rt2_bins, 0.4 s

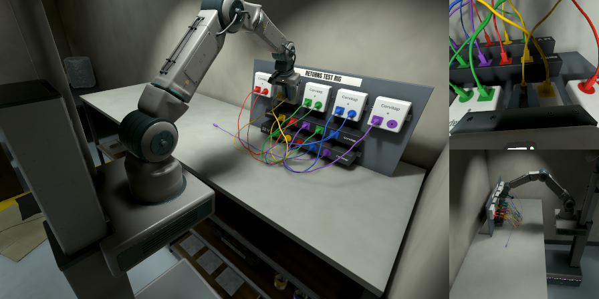R 754 35 231, 43 1 -90, -4 100 -1, 12. Base. Camera -162 -503 551, 60 62 -51, 72 -69 2

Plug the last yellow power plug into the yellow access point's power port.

0 129 128 128 128 128 128 184 128 128 128
